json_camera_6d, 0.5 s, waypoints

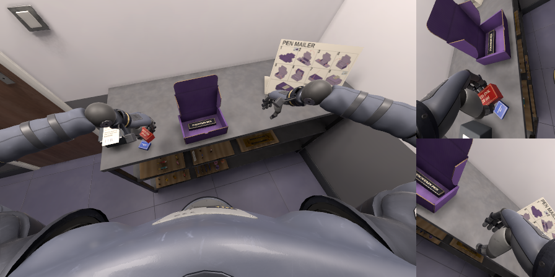R 275 -123 630, 0 49 87, -31 -83 47, 44, tips 15 17 124, 21 76 126, 4 77 126, -13 77 122, -27 79 110. L -276 -20 619, -21 51 84, -64 57 -51, 36, tips 15 -20 124, 21 -72 125, 3 -71 125, -13 -70 121, -27 -68 109. Base. Head -3 60. Camera 1460, 0 -50 -87
{"right": {"position": [0.275, -0.123, 0.630], "rotation": [-0.951, 0.271, -0.150, -0.310, -0.827, 0.469], "gripper": 0.044, "thumb": [0.015, 0.017, 0.124], "index": [0.021, 0.076, 0.126], "middle": [0.004, 0.077, 0.126], "ring": [-0.013, 0.077, 0.122], "little": [-0.027, 0.079, 0.110]}, "left": {"position": [-0.276, -0.020, 0.619], "rotation": [0.738, 0.644, -0.203, -0.641, 0.573, -0.510], "gripper": 0.036, "thumb": [0.015, -0.020, 0.124], "index": [0.021, -0.072, 0.125], "middle": [0.003, -0.071, 0.125], "ring": [-0.013, -0.070, 0.121], "little": [-0.027, -0.068, 0.109]}, "base": [0.000, 0.000, 0.000], "head": [-0.052, 1.053]}

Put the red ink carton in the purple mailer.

{"right": {"position": [0.275, -0.123, 0.630], "rotation": [-0.951, 0.271, -0.151, -0.310, -0.827, 0.469], "gripper": 0.044, "thumb": [0.015, 0.017, 0.124], "index": [0.021, 0.076, 0.126], "middle": [0.004, 0.077, 0.126], "ring": [-0.013, 0.076, 0.122], "little": [-0.027, 0.079, 0.110]}, "left": {"position": [-0.175, -0.014, 0.617], "rotation": [0.553, 0.783, -0.285, -0.807, 0.417, -0.419], "gripper": 0.021, "thumb": [0.015, -0.032, 0.122], "index": [0.020, -0.065, 0.124], "middle": [0.004, -0.067, 0.124], "ring": [-0.013, -0.068, 0.121], "little": [-0.027, -0.068, 0.109]}, "base": [0.000, 0.000, 0.000], "head": [-0.053, 1.052]}
